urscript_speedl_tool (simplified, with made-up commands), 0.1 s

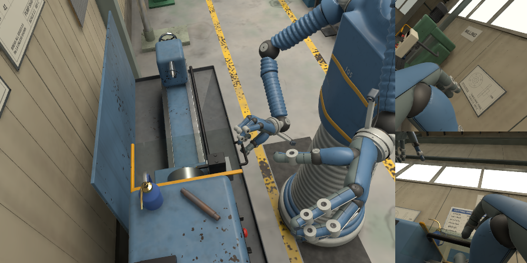R 66 1101 812, -77 18 -61, -20 -98 -3, 22, tips 29 41 176, 31 109 179, 11 70 119, -18 65 106. L 144 636 345, -98 18 -5, -3 9 100, 154, tips 26 17 196, 37 -167 199, 7 -168 200, -22 -169 194. Camera 1316, -8 76 64, 99 11 0

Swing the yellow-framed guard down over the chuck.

right: speedl(in_tool([0.001, 0.000, -0.036, 0.00, 0.00, 0.00]), a=5)
right: rq_move(219)
right: set_thumb([0.000, 0.000, 0.000])
right: set_index([0.000, 0.000, 0.000])
right: set_middle([0.000, 0.000, 0.000])
right: set_ring([0.000, 0.000, 0.000])
left: speedl(in_tool([0.000, 0.000, 0.000, 0.00, 0.00, 0.00]), a=5)
left: rq_move(0)
left: set_thumb([0.000, 0.000, 0.000])
left: set_index([0.000, 0.000, 0.000])
left: set_middle([0.000, 0.000, 0.000])
left: set_ring([0.000, 0.000, 0.000])
